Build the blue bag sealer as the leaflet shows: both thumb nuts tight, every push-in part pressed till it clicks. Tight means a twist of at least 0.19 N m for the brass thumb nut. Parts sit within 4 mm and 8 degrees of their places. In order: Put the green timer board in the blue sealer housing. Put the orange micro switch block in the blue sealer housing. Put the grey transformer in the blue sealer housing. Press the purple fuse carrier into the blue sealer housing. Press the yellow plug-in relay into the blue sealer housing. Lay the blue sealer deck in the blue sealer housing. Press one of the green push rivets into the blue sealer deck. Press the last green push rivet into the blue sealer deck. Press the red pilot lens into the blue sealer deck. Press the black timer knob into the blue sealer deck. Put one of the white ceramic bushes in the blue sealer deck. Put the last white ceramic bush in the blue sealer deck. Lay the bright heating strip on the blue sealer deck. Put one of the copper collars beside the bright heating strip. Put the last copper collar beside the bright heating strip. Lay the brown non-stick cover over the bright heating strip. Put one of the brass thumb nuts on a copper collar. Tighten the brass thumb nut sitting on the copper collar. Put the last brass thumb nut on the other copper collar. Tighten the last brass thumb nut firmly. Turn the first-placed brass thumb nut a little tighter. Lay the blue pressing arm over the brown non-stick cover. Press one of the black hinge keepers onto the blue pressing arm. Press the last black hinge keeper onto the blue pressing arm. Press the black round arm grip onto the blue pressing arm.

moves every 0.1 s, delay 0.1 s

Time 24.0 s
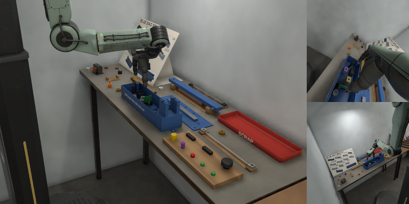C525 R486633594497600509461490591062t520500649i520610650m508553590r487548580e421576545

R480498527499505500500t500511500i500489500
R480498527500505500500t500511500i500489500
R480499527500505500500t500510500i500489500
R480501527499505500500t500510500i500489500
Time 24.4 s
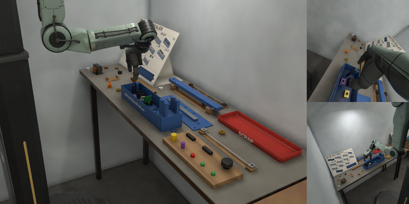C525 R478632606498600506468493594042t519514649i519596650m508553590r487548580e414576543

R481504526499505500500t500509500i500496500
R481506526500505500500t500503500i500496500
R481509526500505500500t500503500
R482512525500505499500t500499500i500499500
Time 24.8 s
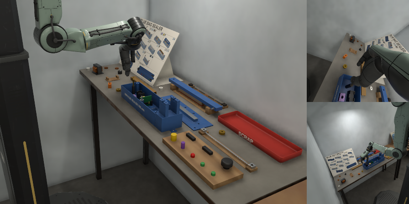C525 R469634618499600504475496597027t519524649i519588650m508552590r487548580e411575540

R482514525500505499500t501507499i501493499m500500499r500500499
R482515525500505500500t500501500i500499500m500501500r500500501
R482516524499505500500t500504500i500497500m500500499r499500500
R483517523499504500500t500512498i501489498m500500497r500500498
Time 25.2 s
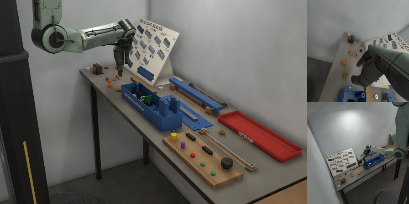C525 R461639629500600502482498598022t520527648i520583649m508552589r487548579e411575538

R485520522500504500500t499500500i500501500m500500501r500501500
R487522519500504500500t500497500r500500501
R490519514
R494514508501501500500
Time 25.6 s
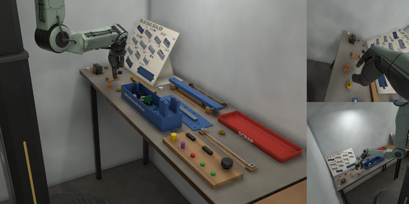C525 R454648638500600500488500599019t519530648i520583649m508553589r486549579e414576540

R497507504501501500500
hold
hold
hold
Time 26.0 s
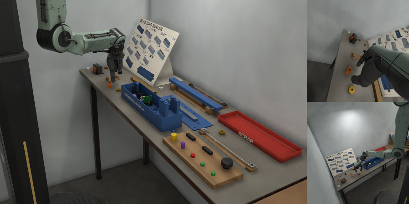C525 R452652641500600500490500599023t519527648i520585650m508553590r486548580e415576541

hold
R493508501500502500500
R486516501500503500500
R488517500500502500500
R495514500500501500500t500502500
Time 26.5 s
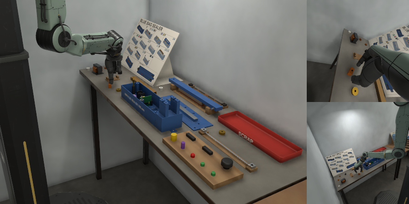C525 R449655641500600500492500600023t519527648i520585650m508553590r486548580e414576540

R499510500t500505500i500497500
R500506500t500508500i500493500
Rt500510500i501490500
Rt500509500i501490500
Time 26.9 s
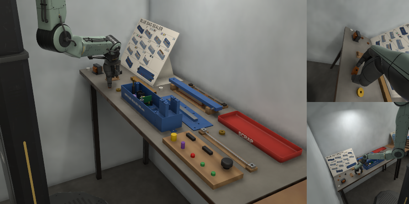C525 R448660641500600500493500600018t520531648i520583650m508553590r486548580e415576540

Rt500503499i500497499m500500499r500500499
Rt501510497i501491497m500500496r500500497
Rt502517494i503484494r500500496
Rt502518495i503483495m500500496
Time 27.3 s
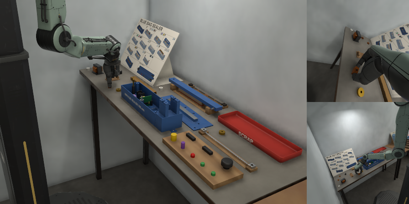C525 R447660641500600500493500600012t520535648i521578650m508553589r486548579e415576540

Rt502518495i503482495m500500496r500500496
Rm500500496
Rm500500496r500500497
Rm500500496r500501497
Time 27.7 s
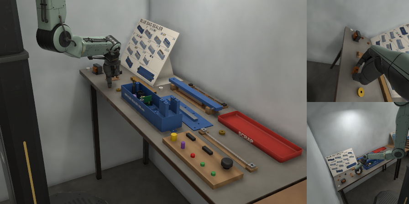C525 R447660641500600500493500600010t520536648i521577650m508553583r486548574e415576540

hold
R501497500m500500497r500501497
R500493500m500500497r500501497
R500494500
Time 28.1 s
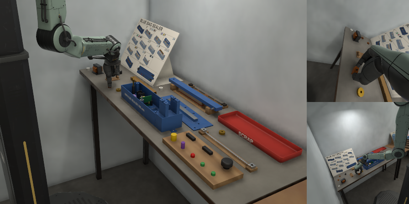C525 R448660641500600500493500600010t520536648i521577650m508553579r486549571e415576540

R500496500m500501498r500501498
hold
hold
hold
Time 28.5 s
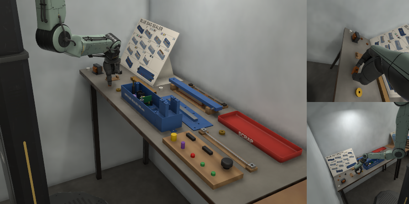C525 R448657641500600500493500600011t520536648i521577650m508554576r486551568e414576539

R501486500500501500500
R503473501500503500500
R509477504500508500500
R515487507500514500500
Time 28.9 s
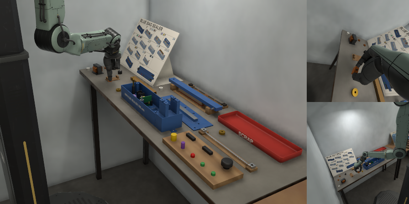C525 R449650641500600500497500600011t520536648i521577650m508554576r486551568e413576538

R519493510500517500500
R520496510500517500500
R520496510500517500500
R520495509500518499500
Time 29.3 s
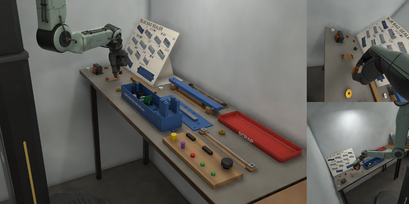C525 R457647645499600500522500598011t520536648i521577650m508554576r486551568e415576540

R519495508500518499500
R518496507500518500500
R518496507500518499500
R518496506500518499500
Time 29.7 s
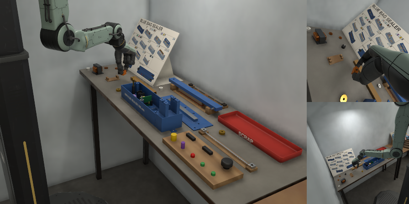C525 R466645649499600501548500588011t520536648i521577650m508554576r486551568e417576544

R517496504500518499500
R516495504500518499500
R515496503500518500500
R515496501500518500500t503518495r500501499
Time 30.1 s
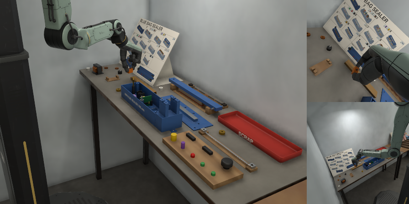C525 R473643651500600501571499571011t520536648i521577650m508554576r486551568e419576548

R515495500500518499500
R513496499499517499500
R512496498499517500500
R511496496500518500500
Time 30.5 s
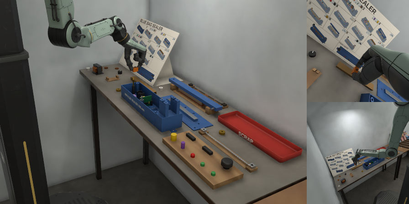C525 R480642651501600501587499549011t520536648i521577650m508554576r486552567e421575553

R510496494500518499500
R509495493499518499500
R508496492499518500500
R508496490500518500500
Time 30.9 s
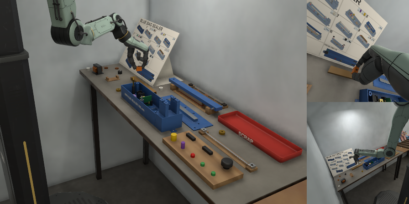C525 R484640648501600501597499523011t520536648i521577650m508554576r486552567e422575557

R507496489500517500500
R506496487499517500500
R505496485499518500500
R504496484499518500500
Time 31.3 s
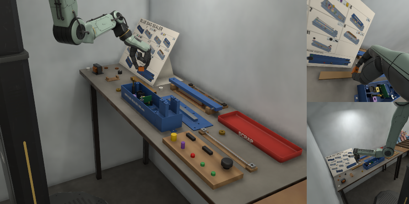C525 R487638643501600501600499495011t520536648i521577650m508554576r486552567e423574560

R503496483499518500500
R502496482499518500500
R502496481499518500500
R501496480499518500500
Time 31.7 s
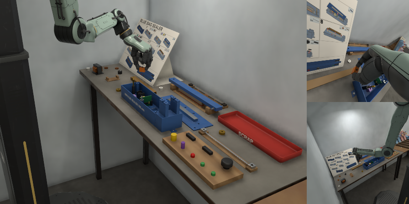C525 R488636635502600500595499468011t520536648i521577650m508554576r486552567e424574561

R500496479499517500500
R500496478499517500500
R499496477499518500500
R499496476499518501500
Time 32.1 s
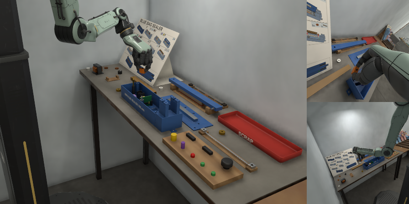C525 R489634625502600499582498443011t520536648i521577650m508554576r486552567e424574561

R498497476499518501500
R498497476499518500500
R498497475499517500500
R498499477500516500500
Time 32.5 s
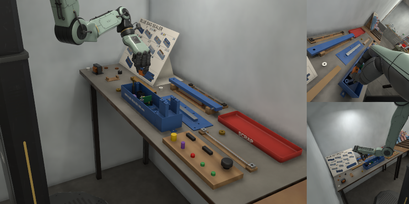C525 R488632614502600499563498423011t520536648i521577650m508554576r486552567e425574560

R499507482500513500500
R499516489499508501500
R500524495
R500527499499501500500
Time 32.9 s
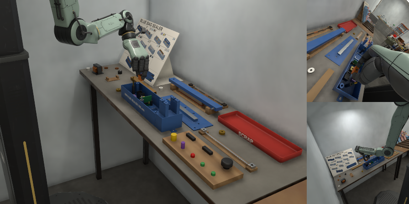C525 R487637608501600498550498413011t520536648i521577650m508554576r486552567e425574559

R500526500
R500521500
R500514500
R500509500
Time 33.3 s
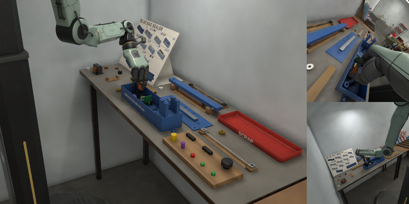C525 R487648607501600497549497413011t520536648i521577650m508554576r486552567e426574560

hold
hold
hold
hold
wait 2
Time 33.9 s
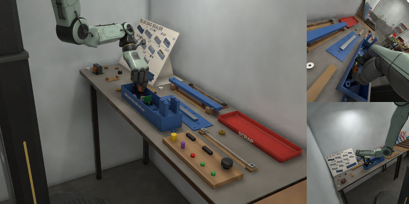C525 R487649608501600498550498413011t520536648i521577650m508554576r486552567e426574561

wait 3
R500501498506500502500
R500502496511500505500
R500502496509500505500
R500501497506500503500
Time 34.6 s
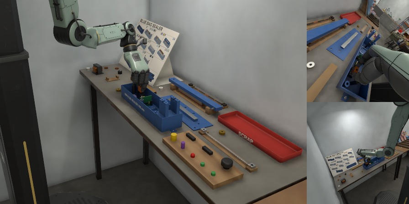C525 R487650607496600507549508413011t520536648i521577650m508554576r486552567e425575557

R500502499
R500504500
R501503499
R502501497
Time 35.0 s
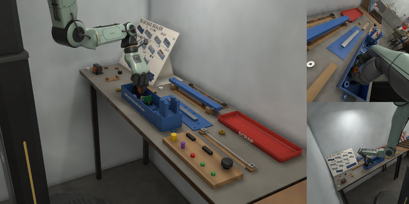C525 R487651607494599511549512414011t520536648i521577650m508554576r486552567e424575555

R501501498497500498500
R499502500495501497500
R499502501495500497500
R500501501496500498500
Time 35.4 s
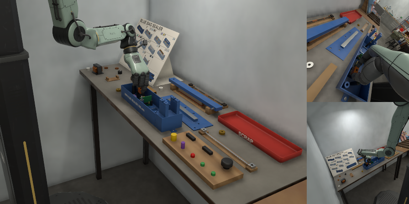C525 R487652606497600507549507413011t521535648i521577650m508554576r486552567e424575556

R500502501496500498500
R499502501497500498500
R498502501497500498500
R499502502497500498500
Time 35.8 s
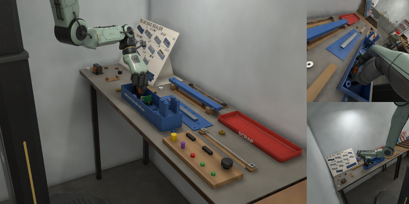C525 R487653607500600502549502413011t521536648i521577650m508554576r486552567e425574558

R499502502498500499500
hold
hold
hold
hold
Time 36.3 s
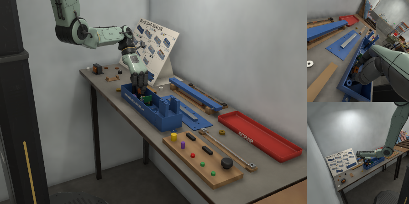C525 R487653607502600499549499413011t521536648i521577650m508554576r486552567e426574560

Rt501510498i501491498
Rt500501500i500499500
Rt500499500i500501500
Rt500499500
Rt500499500
Rt500499500i500501500
Rt500499500
hold
R500491500
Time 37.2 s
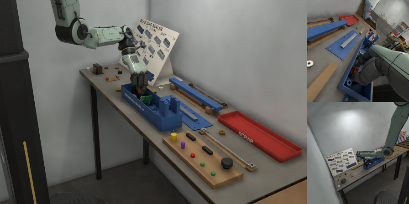C525 R487653607502600499549499413015t520533649i521580650m508554576r486552567e426574560

R500475500t500499500m500499502r500499502
R500465500m500499506r500498506
R500463500t499499500i499501500m500498509r501497508
R499467500499498500500t500497500i499503500m500499509r500497508
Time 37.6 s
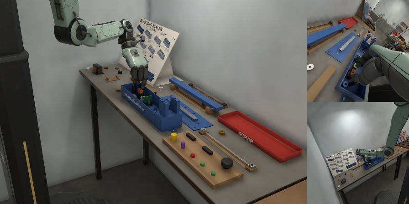C525 R487644607502600500550499413015t520532649i521580650m508553578r486551569e425575558

R497473502499495500500t499493500i498507500m500498505r500499506
R493483505499490500500t500490500i499509500m500500503r500500504
R489493507499485500500t499489500i499511500m500501502
R486499508500483500500t500489500i500511500m500501502r500500502
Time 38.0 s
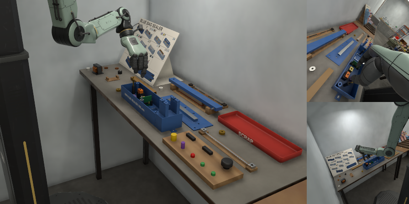C525 R485632608502600499557498418024t519526649i520586650m508551587r486548578e423575556

R485500509500482499500t500489500i500510500m500501502
R486501509500482499500i500507500
R487501509500482500500
R487501508500482500500
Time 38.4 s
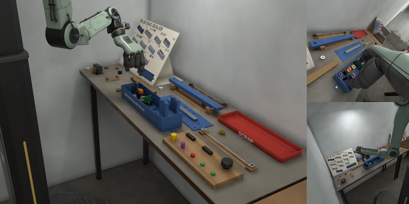C525 R479632612503600499577497436043t519513649i519599650m508552589r486548580e419576549

R486500508500482500500
R486500509500482500500
R486501509500482499500
R487501509500482499500
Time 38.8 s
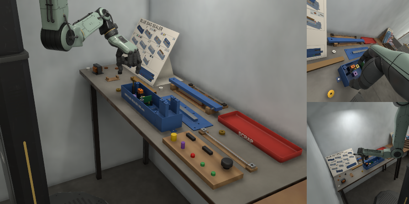C525 R473632616504600499591496460045t519512649i519600650m508553589r486548580e416576543

R487502510500482500500
R487502511501482500500
R487502510501482500500
R487502510501482500500
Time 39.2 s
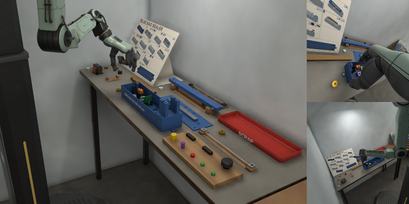C525 R467633621505600500599495487045t519512649i519600650m508553589r486548580e415575536

R488502511501483500500
R488502512500483500500
R488503513500482500500
R488504513501482500500
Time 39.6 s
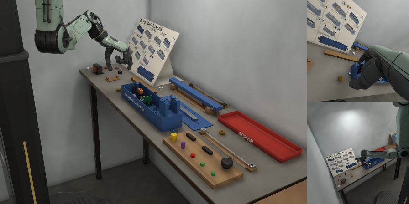C525 R461633626505600501599495514045t519512649i519600650m508553589r486548580e415575532

R488504512501482500500
R489503512501482499500
R489503513501482499500
R489504514501482500500
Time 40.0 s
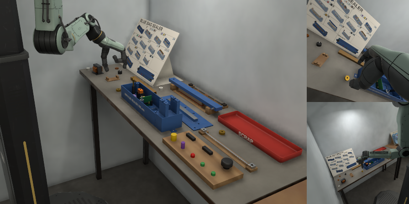C525 R456635631506600503591494541045t519512649i519600650m508553589r486548580e415575528

R489504515501482500500
R489503516501482500500
R490503516501482500500
R491503517501482500500
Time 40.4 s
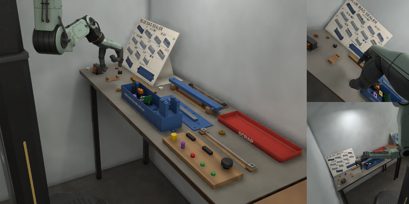C525 R451637638505600505576493565045t519512649i519600650m508553589r486548580e414574528

R491503517501482500500
R490503517501482500500
R490503518501482500500
R491503519501482501500
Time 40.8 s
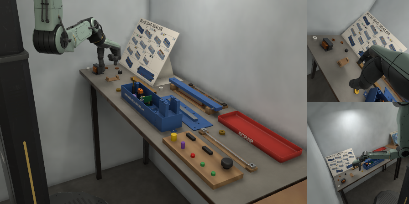C525 R447638646505600506555492583045t519512649i519600650m508553589r486548580e414575530

R491504519501483501500
R491503519501483500500
R492503519501482500500
R492503520501482501500
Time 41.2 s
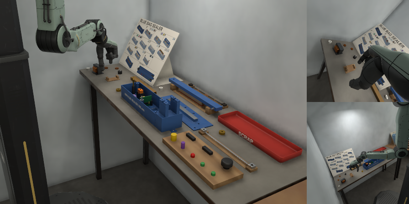C525 R442640654503600508530491595045t519512649i519600650m508553589r486548580e415575537

R492503521501482501500
R492503522501482500500
R492503522501482500500
R492503522501482501500
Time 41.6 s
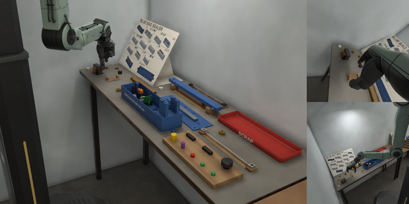C525 R438641664501600510503490599045t519512649i519600650m508553589r486548580e418576546

R493503523500482501500
R495502518500486501500
R498500508
hold
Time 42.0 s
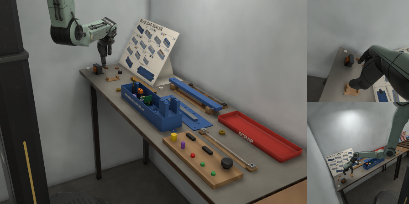C525 R435643673497599510477490597045t519512649i519600650m508553589r486548580e422575559

hold
hold
hold
hold
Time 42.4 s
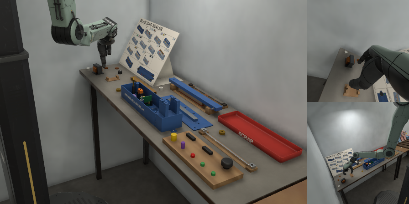C525 R435642673497599510477489597045t519512649i519600650m508553589r486548580e422575559

R500501501
hold
hold
hold
